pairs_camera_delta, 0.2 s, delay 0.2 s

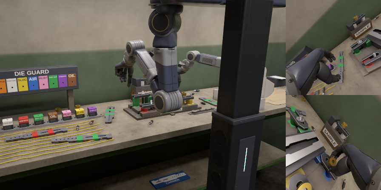R 199 -48 1659, -1 96 27, -78 -18 60, 23, tips 14 27 124, 24 65 126, 6 66 125, -10 42 56, -22 42 51. L -87 -68 1347, -8 92 39, 45 38 -81, 52, tips 15 -13 124, 24 -80 125, 7 -80 125, -10 -40 66, -21 -39 59. Base. Camera 518, 1 -96 -27

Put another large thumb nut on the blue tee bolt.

R: position x=-1 y=+3 z=+1 rotation rx=-0.6 ry=+46.6 rz=+12.6 grip=-15 thumb thumb_x=+3 thumb_y=+20 thumb_z=-7 index index_x=-2 index_y=-11 index_z=-3 middle middle_x=+0 middle_y=-11 middle_z=-4 ring ring_x=+0 ring_y=+0 ring_z=+0 little little_x=+0 little_y=+0 little_z=+0 | L: position x=-1 y=+0 z=+1 grip=+1 thumb thumb_x=+0 thumb_y=+1 thumb_z=+0 index index_x=+0 index_y=+0 index_z=+0 middle middle_x=+0 middle_y=-1 middle_z=+0 ring ring_x=+0 ring_y=+0 ring_z=+0 little little_x=-1 little_y=+0 little_z=+0 | base forward=+0 left=+0 turn_left=+0.0
